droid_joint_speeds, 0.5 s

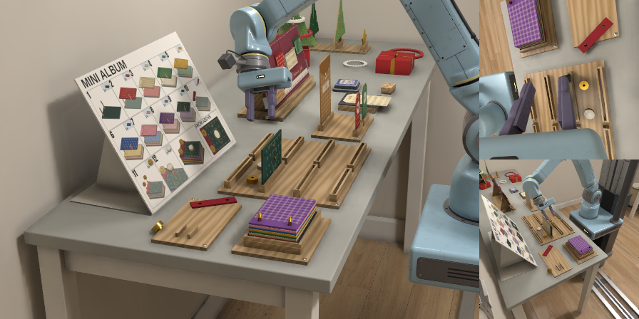R joints -4 25 0 100 16 82 55, 517 150 162, -18 58 -79, 98 1 -22, 34. Torso joints 417. Camera 22 1585 683, 32 -87 -38, -94 -34 -2

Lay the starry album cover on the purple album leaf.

[0.14, -0.03, -0.02, 0.29, 0.33, -0.51, -0.39, 0.53, 0.000]
